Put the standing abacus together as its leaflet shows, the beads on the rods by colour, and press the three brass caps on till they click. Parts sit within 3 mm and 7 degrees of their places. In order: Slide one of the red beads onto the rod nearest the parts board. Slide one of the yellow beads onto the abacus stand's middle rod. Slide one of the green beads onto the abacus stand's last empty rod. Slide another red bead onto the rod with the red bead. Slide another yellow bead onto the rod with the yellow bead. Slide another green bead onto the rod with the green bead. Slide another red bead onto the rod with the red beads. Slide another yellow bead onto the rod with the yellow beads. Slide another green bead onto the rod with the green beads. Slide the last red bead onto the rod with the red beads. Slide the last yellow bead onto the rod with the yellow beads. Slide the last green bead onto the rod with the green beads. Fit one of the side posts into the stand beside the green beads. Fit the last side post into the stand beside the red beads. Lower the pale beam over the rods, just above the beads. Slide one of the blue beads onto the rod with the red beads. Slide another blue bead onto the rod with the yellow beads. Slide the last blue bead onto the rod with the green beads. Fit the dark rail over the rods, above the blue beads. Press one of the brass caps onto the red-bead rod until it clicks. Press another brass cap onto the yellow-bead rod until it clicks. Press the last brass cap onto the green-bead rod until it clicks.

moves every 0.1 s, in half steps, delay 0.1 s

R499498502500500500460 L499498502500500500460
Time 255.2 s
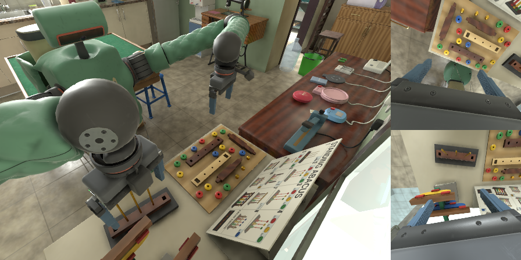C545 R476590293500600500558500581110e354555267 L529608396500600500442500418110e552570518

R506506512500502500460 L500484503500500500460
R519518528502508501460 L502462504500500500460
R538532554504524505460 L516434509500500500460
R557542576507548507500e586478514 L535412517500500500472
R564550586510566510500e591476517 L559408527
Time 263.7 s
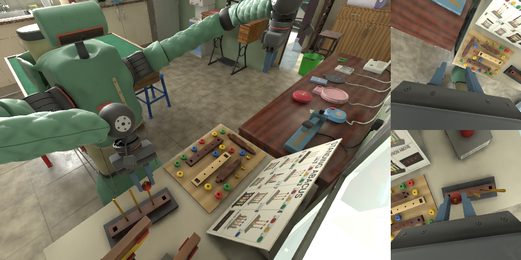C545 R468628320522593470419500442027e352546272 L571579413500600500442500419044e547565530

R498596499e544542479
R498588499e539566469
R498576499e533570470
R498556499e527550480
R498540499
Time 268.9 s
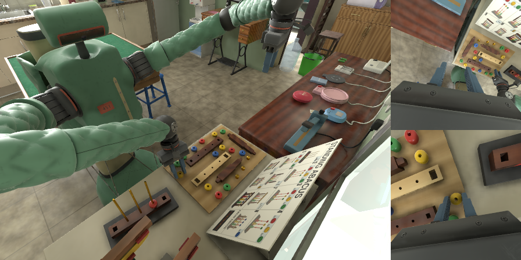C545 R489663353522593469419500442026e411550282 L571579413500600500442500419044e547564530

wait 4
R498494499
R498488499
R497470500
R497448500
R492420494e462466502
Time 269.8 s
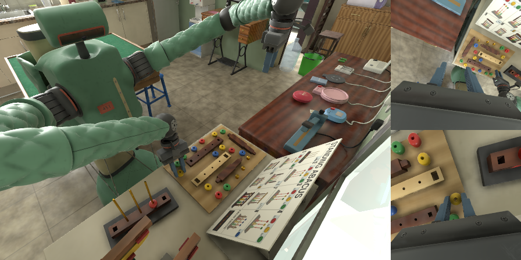C545 R489660353522593469419500442026e409549282 L571579413500600500442500419044e547564530

R486394485e437456500
R475380470e413458493
R465384456e399472483
R455390442e388484478
R449400433e382496476
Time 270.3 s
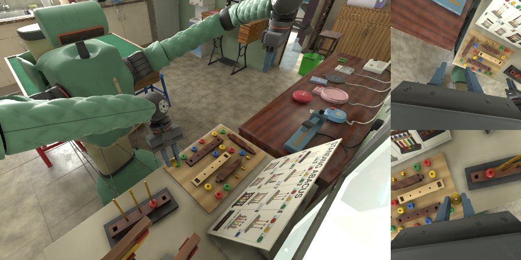C545 R484633346522593470419500441026e390539281 L571579413500600500442500419044e547564530

R442412425e379510474
R435418418e376524472
R431434413e377536473
R428448408e379548474
R433470414e395556475
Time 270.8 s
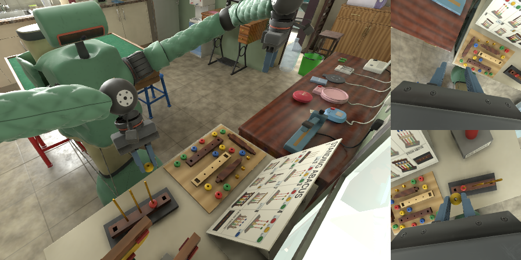C545 R467612323522593470419500441026e349544273 L571579413500600500442500419044e547565530

R444494427e420554478
R463516452
R483522479
R495518497
R500508503
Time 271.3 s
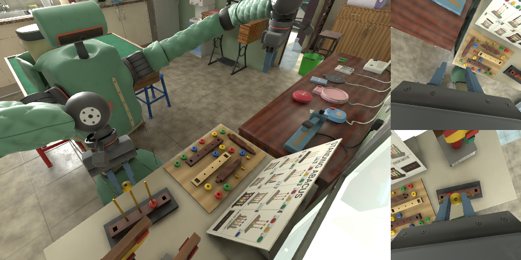C545 R459614312522593470419500442026e336553270 L571579413500600500442500419044e547565530

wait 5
R499498502
hold
hold
hold
R498510503
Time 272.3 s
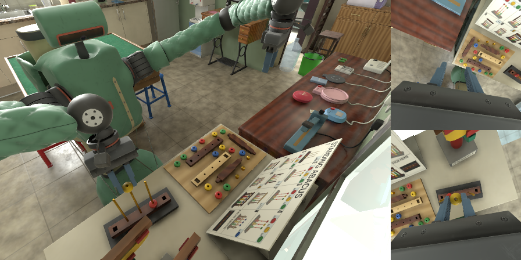C545 R459615313522593469419500442026e336554269 L571579413500600500442500419044e547565530

R498522506
R499530504
R499534502
R499554502e519514491
R499576502e524520487
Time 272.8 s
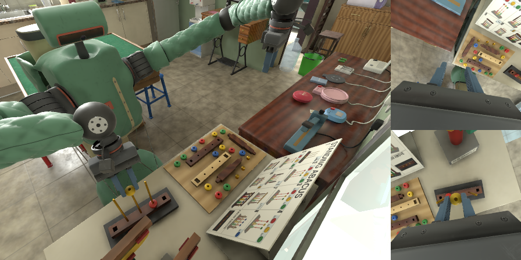C545 R459622313522593469419500442026e338555268 L571579413500600500442500419044e547564530

R499596502e531530483
R499604502e534536480
R499604502e537538479
R499594502e535540481
R496572502e528546481
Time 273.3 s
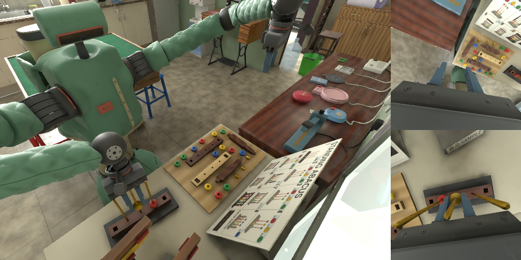C545 R459650313521593469419500442026e345564264 L571579413500600500442500419044e547564530

R497550500e519554479
R497522500e512540486
R499506502
hold
hold
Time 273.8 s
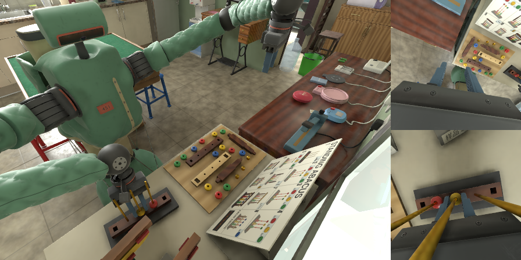C545 R459656313522593469419500442026e347572261 L571579413500600500442500419044e547565530

R497498500500500500511
hold
hold
R499496502
R499492502
R499472502
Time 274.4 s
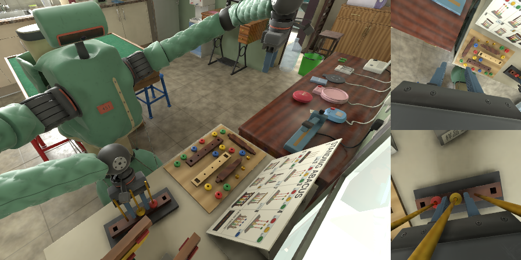C545 R459656313522593469419500442037e347572261 L571579413500600500442500419044e547565530

R498446499
R498410499e484468513
R499384502e479456517
R499366502e479452520
R498370503e485458519
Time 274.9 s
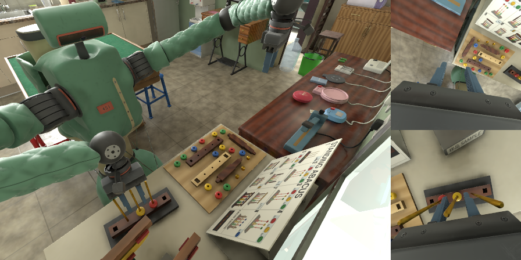C545 R459640313522593469419500442037e342566264 L571579413500600500442500419044e547565530

R501386506e493460517
R505410513500502500500e509460516
R522444542500506500500e550450516
R538474575500508500500e593436521
R551504602500514500500e630428530
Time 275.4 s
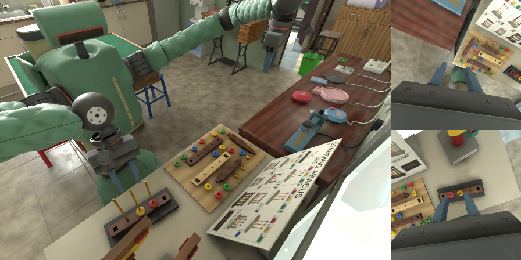C545 R461615317522593469418500443037e341554268 L571579413500600500442500419044e547565530

R554522611500518500500e649432538
R555540614500522500500e664442544
R553550610500522500500e665454550
R548562602500522500500e663472553
R544572594501522498500e657488554
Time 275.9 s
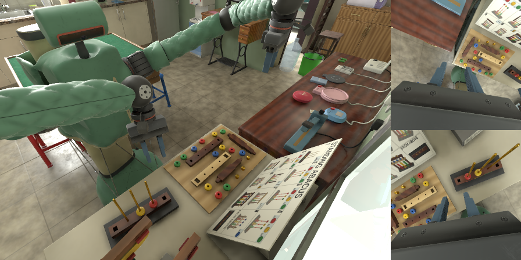C545 R475622344516593466410500457037e378537279 L571579413500600500442500419044e547564530

R541586585501520498500e654506552
R533594572501516498500e639522546
R523594550501512498500e615538531
R513584531e583542517
R502562511
